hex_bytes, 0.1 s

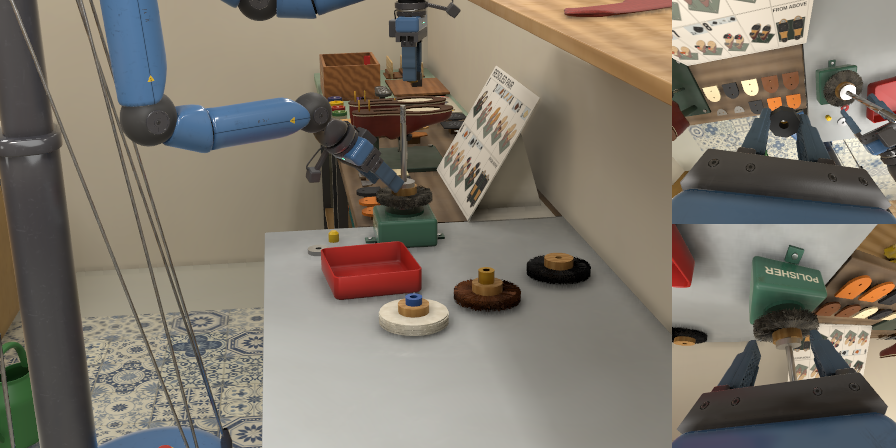R 78 544 1910, 62 70 35, -50 0 87, 70. L 150 369 2116, 0 100 0, -28 0 -96, 38. Base. Camera 682, -1 32 95, 100 4 0

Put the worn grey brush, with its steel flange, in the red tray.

7A280C8AC80080080040B800800800800800800B26800800800
